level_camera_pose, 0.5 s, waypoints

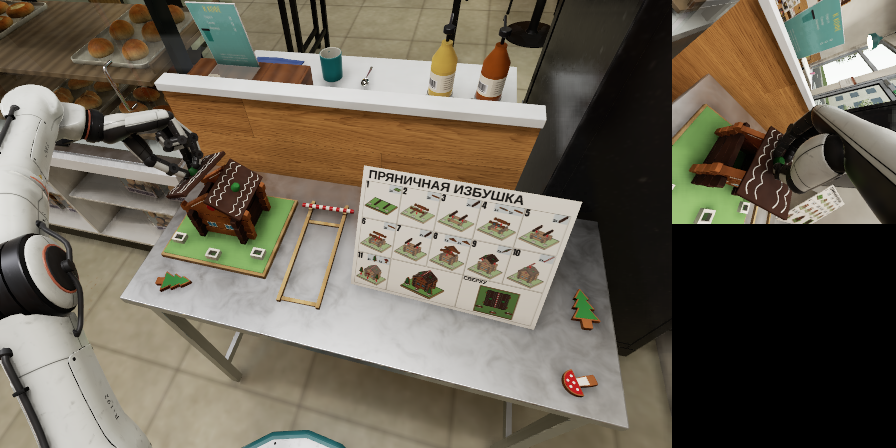R -410 602 646, 48 85 -20, 47 -5 88, 9, tips 22 52 175, 34 82 178, 9 83 177, -14 61 80, -31 60 72. Base. Camera 837, -7 80 60, 100 9 0
R398651411548585480547495588009t500500500i500500500m500500500r500500500l500500500 B500500500

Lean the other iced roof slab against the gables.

R392661418555582485526500597000t502517494i498491497m499491496l501500500
